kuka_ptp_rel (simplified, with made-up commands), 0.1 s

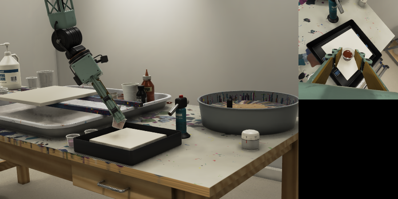R joints 15 49 122 63 -27 -35, 727 -327 905, 23 -48 -84, -73 -66 18, 51. Torso joints 224. Base. Camera -361 -1372 1236, 76 62 -18, 63 -78 -4

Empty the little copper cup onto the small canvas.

PTP_REL {A1 1.16, A2 -0.37, A3 0.08, A4 -0.30, A5 1.21, A6 -1.82}
GRIP(49.0)
